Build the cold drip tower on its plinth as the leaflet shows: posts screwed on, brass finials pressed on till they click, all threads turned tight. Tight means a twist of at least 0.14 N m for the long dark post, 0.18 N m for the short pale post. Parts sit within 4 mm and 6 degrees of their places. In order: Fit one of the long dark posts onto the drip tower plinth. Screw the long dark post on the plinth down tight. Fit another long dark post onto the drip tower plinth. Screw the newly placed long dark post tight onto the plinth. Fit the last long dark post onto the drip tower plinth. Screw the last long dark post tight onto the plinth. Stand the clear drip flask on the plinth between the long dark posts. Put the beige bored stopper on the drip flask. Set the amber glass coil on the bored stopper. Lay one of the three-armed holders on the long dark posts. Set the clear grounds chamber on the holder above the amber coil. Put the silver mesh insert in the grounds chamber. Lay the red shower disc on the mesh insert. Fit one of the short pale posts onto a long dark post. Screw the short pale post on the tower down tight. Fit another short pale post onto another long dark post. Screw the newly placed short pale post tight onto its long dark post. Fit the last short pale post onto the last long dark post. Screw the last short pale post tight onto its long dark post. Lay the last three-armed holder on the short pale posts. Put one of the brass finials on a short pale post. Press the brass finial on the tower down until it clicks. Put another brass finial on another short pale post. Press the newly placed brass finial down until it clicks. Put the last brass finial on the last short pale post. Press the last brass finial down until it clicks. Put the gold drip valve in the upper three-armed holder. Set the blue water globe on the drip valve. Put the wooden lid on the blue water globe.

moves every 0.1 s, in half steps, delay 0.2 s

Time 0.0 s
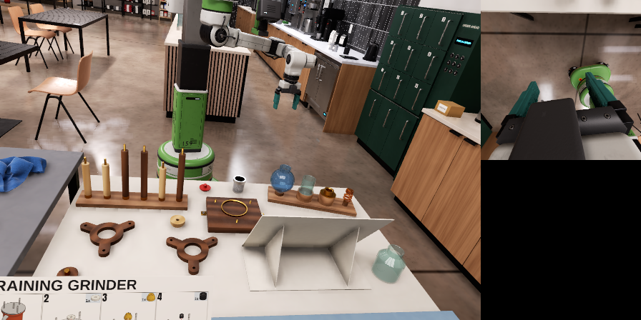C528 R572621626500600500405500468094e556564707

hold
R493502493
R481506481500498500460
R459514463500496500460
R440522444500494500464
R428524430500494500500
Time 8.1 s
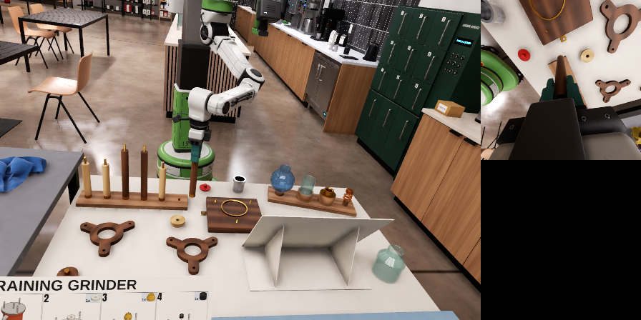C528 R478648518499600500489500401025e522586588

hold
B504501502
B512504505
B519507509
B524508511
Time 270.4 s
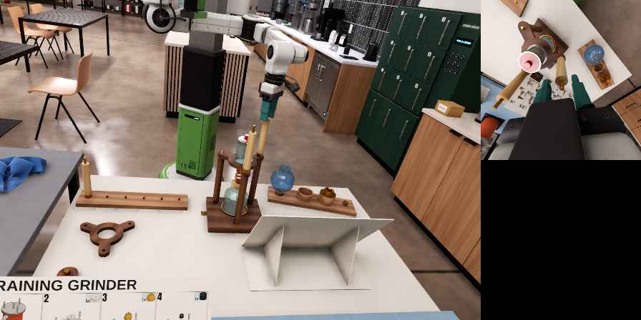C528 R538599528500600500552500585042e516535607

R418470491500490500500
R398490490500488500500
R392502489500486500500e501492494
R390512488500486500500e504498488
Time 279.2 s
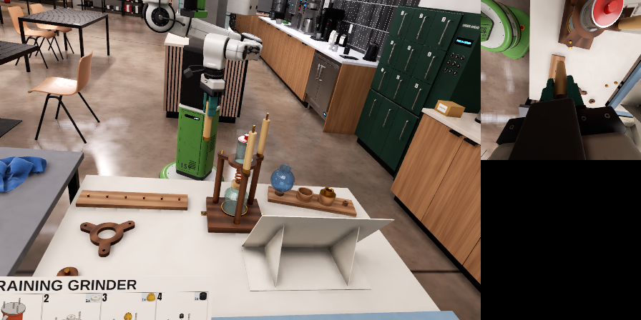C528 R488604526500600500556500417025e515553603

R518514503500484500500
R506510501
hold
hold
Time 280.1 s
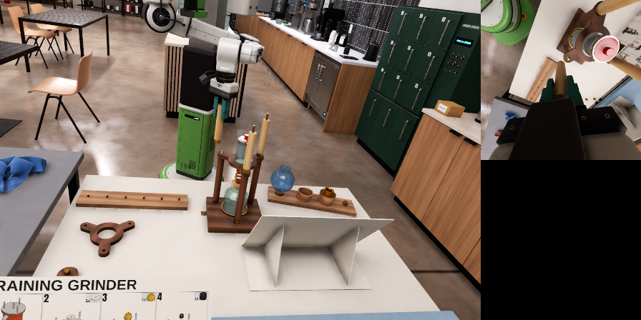C528 R496606527500600500576500435025e514554607

R523520485
R513522492
R506524499
R500520502
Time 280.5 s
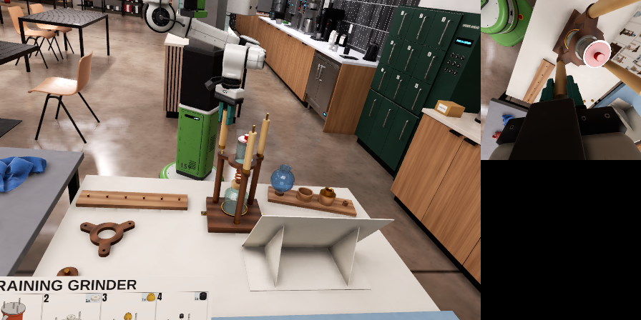C528 R502610523500600500576500435025e514556605

R500518500
hold
hold
hold
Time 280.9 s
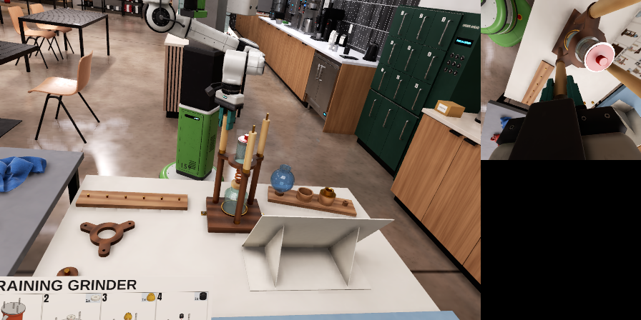C528 R502614523500600500576500435025e513559605

R500504500500546498500e506480501
R500504500500592498500
R500504500500610500500
R500504500500612500500e506474499
R500504500500614500500
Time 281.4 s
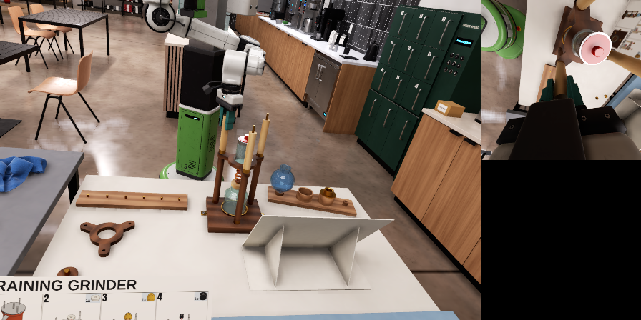C528 R502614523500600500551500414025e514555605

R500504500500614500500
R500504500500612500500e505478497
R500504502500612500500
R500504502500614500500e504478501
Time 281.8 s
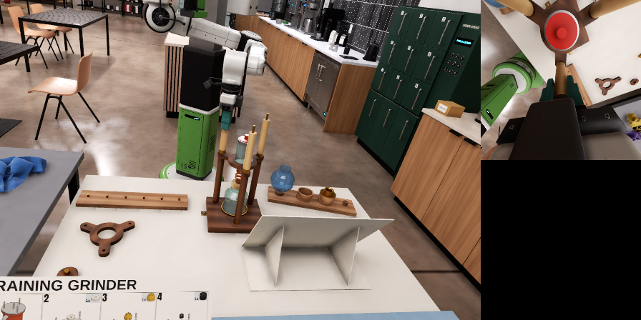C528 R502614523500600500471500404025e515551604

R498504500500614500500
R498504500500614500500e503482494
R500504500500614500500
R500504502500614500500e502482498
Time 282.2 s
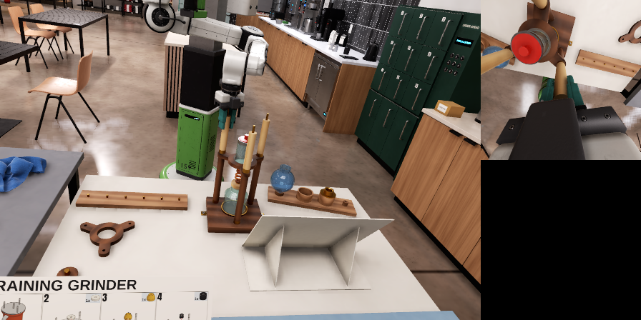C528 R502614523500600500410500456025e516546604

R500504502500612500500
R500504502500612500500
R500504500500614500500e502486498
R500504500500614500500
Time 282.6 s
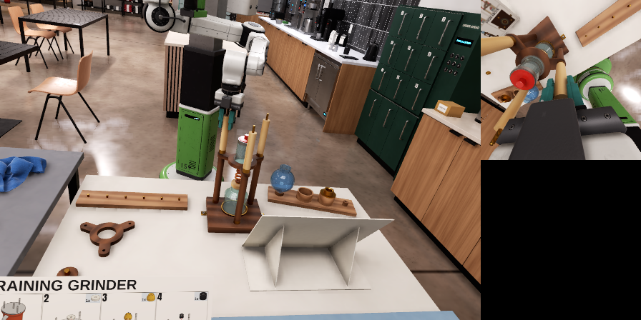C528 R502614523500600500407500537025e517542603

R500504502500614500500e501484494
R500504502500614500500
R500504500500612500500
R500504500500612500500e501490494
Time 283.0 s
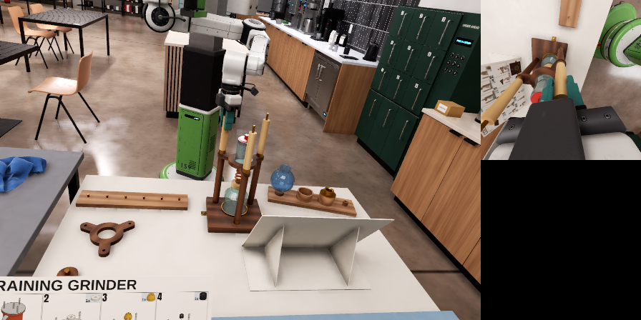C528 R502614523500600500465500594025e517539602

R500504502500614500500
R500504502500614500500
R500504500500606500510e501490494
R500504500500568500500
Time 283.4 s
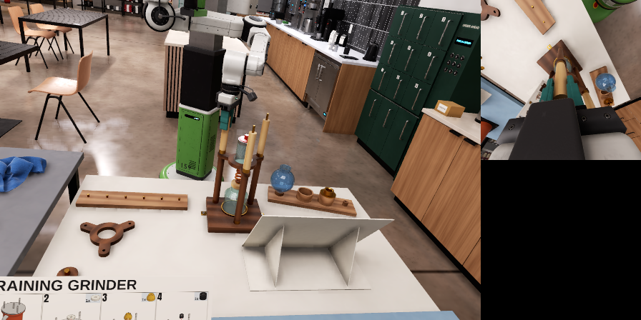C528 R502614523500600500545500589025e517536602

hold
hold
hold
hold
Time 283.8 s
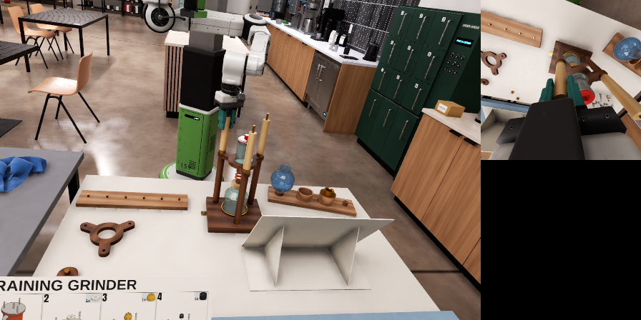C528 R502615523500600500583500556031e518535601

R500500500500494500500
R500500500500456500500
R500498500500412500500
R500498500500392500500e500506502
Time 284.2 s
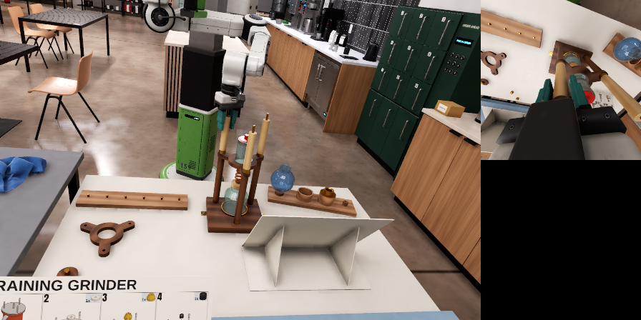C528 R502615523500600500582500557035e518535601

R500500502500390500500
R500500502500390500500
R500500500500388500500e499510504
R500498500500388500500
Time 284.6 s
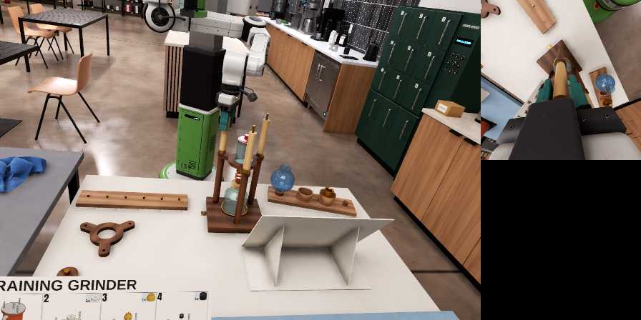C528 R502615523500600500524500597035e517537602

R500498500500388500500
R498500500500388500500e499512504
R500500500500390500500
R500500500500390500500
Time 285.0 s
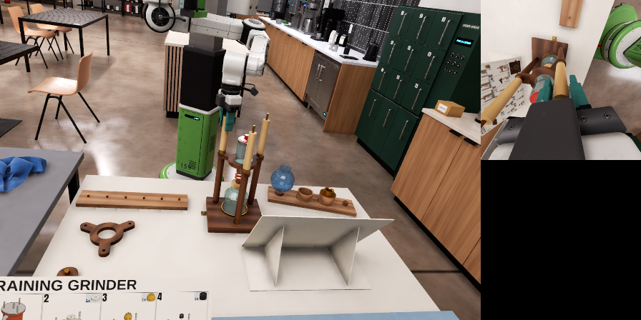C528 R502615523500600500444500583035e517540603

R500500500500388500500e498516500
R498500500500388502500
R500498500500390500500
R500498500500390500500e498514502
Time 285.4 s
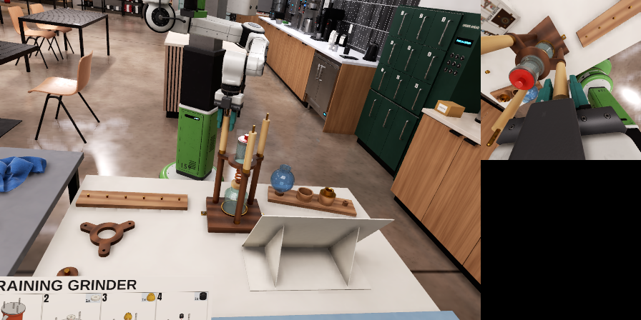C528 R502615523500600500401500516035e517543604

R500500500500390500500
R500500500500388500500
R500500500500388500500e497520504
R500500500500388500500
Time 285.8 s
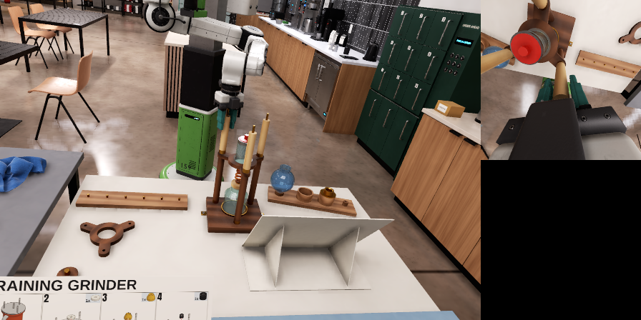C528 R502615523500600500421500438035e516547604

R500498502500390500500e496520501
R500498500500390502500
R500500500500388500500e495522503
R500500500500388500500
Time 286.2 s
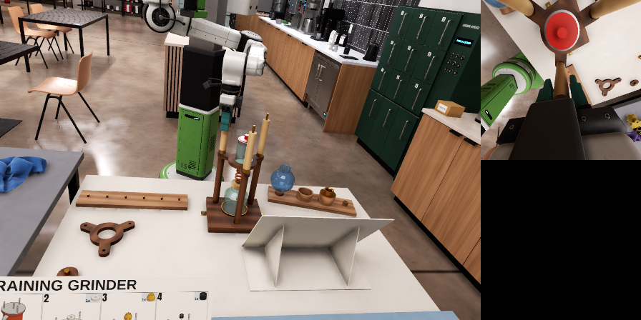C528 R502615523500600500492500400035e515551604

R500498500500396500500
R500500502500434500500e496514501
hold
hold
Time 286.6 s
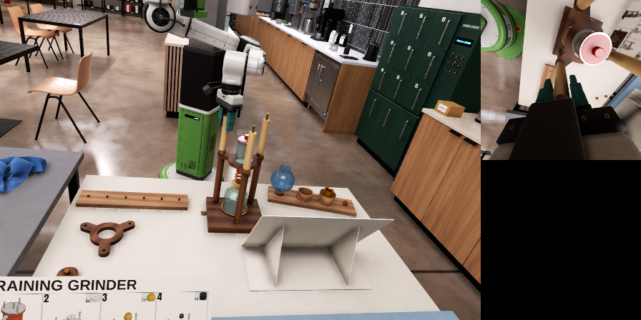C528 R502615523500600500567500425035e514557605

R498500500500500500465
hold
hold
hold
